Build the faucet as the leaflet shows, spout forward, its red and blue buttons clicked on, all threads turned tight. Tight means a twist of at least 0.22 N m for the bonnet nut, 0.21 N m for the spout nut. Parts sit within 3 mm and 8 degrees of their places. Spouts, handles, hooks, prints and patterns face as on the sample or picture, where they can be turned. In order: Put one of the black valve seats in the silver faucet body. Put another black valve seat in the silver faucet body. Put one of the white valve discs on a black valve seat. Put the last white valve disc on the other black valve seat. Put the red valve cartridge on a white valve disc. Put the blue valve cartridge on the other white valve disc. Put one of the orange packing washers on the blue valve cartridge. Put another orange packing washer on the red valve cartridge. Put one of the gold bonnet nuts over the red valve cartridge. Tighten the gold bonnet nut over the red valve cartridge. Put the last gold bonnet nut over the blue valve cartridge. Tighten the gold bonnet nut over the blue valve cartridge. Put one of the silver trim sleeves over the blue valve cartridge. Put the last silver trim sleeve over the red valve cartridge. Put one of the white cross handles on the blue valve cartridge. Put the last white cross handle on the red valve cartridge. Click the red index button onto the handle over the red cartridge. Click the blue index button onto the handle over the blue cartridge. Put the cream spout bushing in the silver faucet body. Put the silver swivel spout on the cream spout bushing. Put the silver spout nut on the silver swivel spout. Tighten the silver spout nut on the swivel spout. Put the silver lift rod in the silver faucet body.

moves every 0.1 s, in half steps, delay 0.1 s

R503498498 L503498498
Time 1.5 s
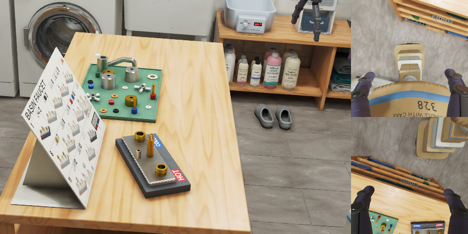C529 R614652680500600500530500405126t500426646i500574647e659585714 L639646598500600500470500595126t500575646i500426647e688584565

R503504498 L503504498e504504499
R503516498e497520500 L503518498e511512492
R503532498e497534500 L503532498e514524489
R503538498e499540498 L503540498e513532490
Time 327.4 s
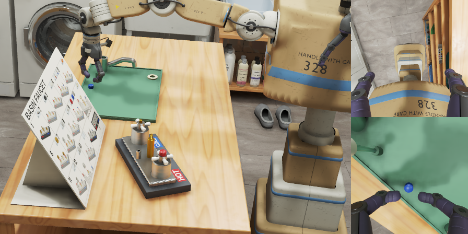C529 R444729715500600500568500427028t500477630i500522630e503648705 L635656622500600500401500512126t500575646i500426647e690592657

R506524501
R504518502
R504512502
hold
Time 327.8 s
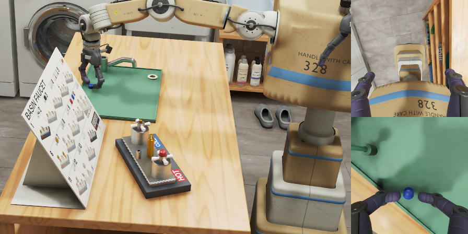C529 R444734714500600500568499427028t500477630i500522630e503652705 L635656622500600500401500512126t500575646i500426647e690592657

hold
R506496501
hold
Rt500505500i500495501
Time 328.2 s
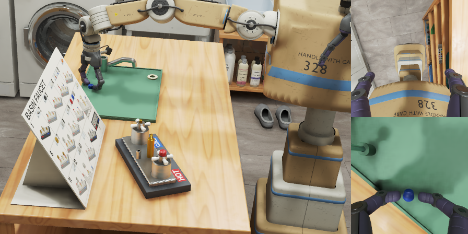C529 R444734714500600500568500427028t500477630i500522630e503652705 L635656622500600500401500512126t500575646i500426647e690592657

hold
Rt500505500i500495500
Rt500503500i500494500
Rt500502500i500494500
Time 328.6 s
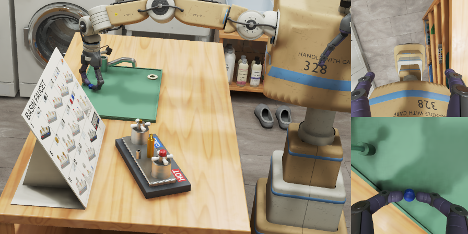C529 R444734714500600500568500427016t500483630i500516631e503652705 L635656622500600500401500512126t500575646i500426647e690592657

Rt500499499i500498499
Rt500501498i500496497
Rt500504497i500492495
Rt500506497i500492495
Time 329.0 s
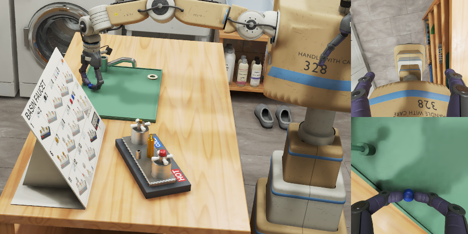C529 R444734714500600500568500427014t500483629i500514630e503652705 L635656622500600500401500512126t500575646i500426647e690592657

Rt500507497i500491496
hold
hold
R510480493t500503499i500495498
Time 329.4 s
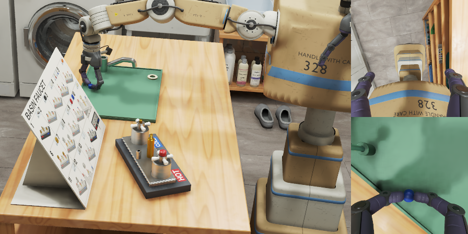C529 R444734714500600500568500427014t500484629i500514630e503652705 L635656622500600500401500512126t500575646i500426647e690592657

R517464480t500502500i500496499
R531460454
R542460430i500496498
R547460417t500503498
